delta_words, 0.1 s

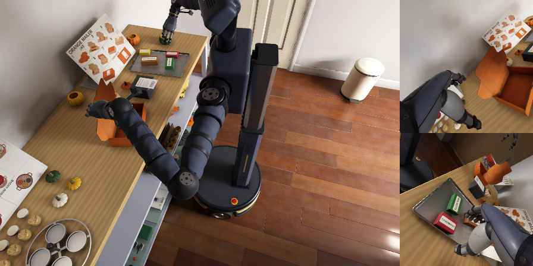R -227 980 1484, -25 97 6, -22 0 -98, 72, tips 15 3 125, 21 90 125, 4 90 125, -12 91 121, -27 90 109. L -392 763 635, -22 97 14, 81 26 -52, 96, tips 15 12 123, 21 -106 124, 4 -107 125, -12 -107 122, -28 -104 102. Base. Camera 1951, -3 81 59, 100 3 0

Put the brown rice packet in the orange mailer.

R right 1 tipaway 0 open 1t501501500i500500500m500500500r500500500l500502500 L right 0t500500500i500500500m500500500l500500500 B500500552
